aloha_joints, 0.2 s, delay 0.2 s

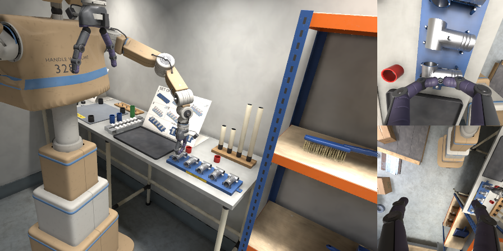R joints 150 12 -121 86 -84 58 61, 364 -188 541, 0 0 -100, 0 100 0, 126, tips 0 -74 146, 0 74 147. L joints 76 19 -124 53 -51 10 -139, 449 298 47, 0 0 -100, -2 -100 0, 7, tips 0 13 130, 0 -11 130. Torso joints 696. Base. Camera 846 -717 670, -31 87 -39, 92 38 10
[1.318, 0.330, -2.158, 0.927, -0.885, 0.170, -2.429, 0.05, 0.000, 0.013, 0.130, 0.000, -0.011, 0.130, 2.609, 0.202, -2.115, 1.501, -1.462, 1.013, 1.060, 1.00, 0.000, -0.074, 0.146, 0.000, 0.074, 0.147, 0.696, 0.000, 0.000, 0.000]

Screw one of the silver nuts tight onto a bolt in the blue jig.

[1.242, 0.359, -1.912, 0.862, -1.026, 0.047, -1.790, 0.13, 0.000, 0.018, 0.130, 0.000, -0.016, 0.130, 2.609, 0.202, -2.115, 1.501, -1.462, 1.013, 1.060, 1.00, 0.000, -0.074, 0.146, 0.000, 0.074, 0.147, 0.696, 0.000, 0.000, 0.000]
